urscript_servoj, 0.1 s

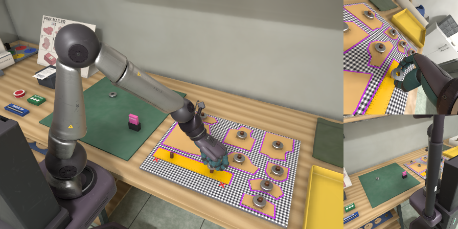R joints 41 18 -5 115 -53 29 87, 334 -370 63, 0 0 -100, 2 -100 0, 32, tips 15 22 124, 24 71 125, 6 67 125, -10 43 56, -22 42 51. Torso joints 563. Base. Camera -257 -520 746, 70 36 -61, 45 -89 -1
servoj([0.7093, 0.3171, -0.0912, 2.0108, -0.9237, 0.5077, 1.5193])
rq_move(170)
set_thumb([0.015, 0.022, 0.124])
set_index([0.024, 0.071, 0.125])
set_middle([0.006, 0.067, 0.125])
set_ring([-0.010, 0.043, 0.056])
set_little([-0.022, 0.042, 0.051])
set_torso([0.563])
set_base([0.000, 0.000, 0.0000])

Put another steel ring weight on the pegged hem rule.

servoj([0.7084, 0.3204, -0.1002, 2.0206, -0.9380, 0.4939, 1.5321])
rq_move(209)
set_thumb([0.017, 0.043, 0.118])
set_index([0.022, 0.058, 0.122])
set_middle([0.006, 0.060, 0.122])
set_ring([-0.010, 0.042, 0.056])
set_little([-0.021, 0.042, 0.051])
